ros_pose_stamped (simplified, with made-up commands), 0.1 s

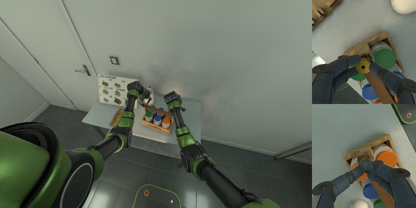R 666 19 203, 2 1 -100, -86 51 -1, 0, tips 0 -8 142, 12 2 141, -12 12 145. L 699 269 195, 0 0 -100, 74 -67 0, 14, tips 0 17 143, 12 -13 145, -12 -15 146. Base. Head 15 49. Camera 110 22 935, 63 17 -76, 26 -97 0
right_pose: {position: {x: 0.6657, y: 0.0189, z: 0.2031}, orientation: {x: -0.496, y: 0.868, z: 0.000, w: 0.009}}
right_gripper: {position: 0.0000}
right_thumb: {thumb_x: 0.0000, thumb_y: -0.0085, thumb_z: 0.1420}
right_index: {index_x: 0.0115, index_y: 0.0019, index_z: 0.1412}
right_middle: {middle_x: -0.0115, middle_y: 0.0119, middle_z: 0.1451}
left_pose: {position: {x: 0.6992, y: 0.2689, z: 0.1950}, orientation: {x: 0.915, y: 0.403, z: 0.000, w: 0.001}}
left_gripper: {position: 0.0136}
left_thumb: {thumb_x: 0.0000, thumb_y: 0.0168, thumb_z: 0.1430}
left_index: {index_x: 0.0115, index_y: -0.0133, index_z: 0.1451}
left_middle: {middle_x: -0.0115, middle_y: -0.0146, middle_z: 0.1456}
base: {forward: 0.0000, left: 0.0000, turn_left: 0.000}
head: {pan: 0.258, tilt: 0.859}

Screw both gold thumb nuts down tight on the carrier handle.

right_pose: {position: {x: 0.6618, y: 0.0166, z: 0.1942}, orientation: {x: -0.494, y: 0.869, z: 0.000, w: 0.001}}
right_thumb: {thumb_x: 0.0000, thumb_y: 0.0046, thumb_z: 0.1358}
right_index: {index_x: 0.0115, index_y: 0.0007, index_z: 0.1408}
right_middle: {middle_x: -0.0115, middle_y: -0.0020, middle_z: 0.1393}
left_pose: {position: {x: 0.6998, y: 0.2687, z: 0.1956}, orientation: {x: 0.954, y: 0.301, z: -0.001, w: 0.002}}
left_gripper: {position: 0.0000}
left_thumb: {thumb_x: 0.0000, thumb_y: -0.0020, thumb_z: 0.1339}
left_index: {index_x: 0.0115, index_y: 0.0034, index_z: 0.1380}
left_middle: {middle_x: -0.0115, middle_y: 0.0038, middle_z: 0.1386}
base: {forward: 0.0001, left: 0.0000, turn_left: 0.000}
head: {pan: 0.256, tilt: 0.859}
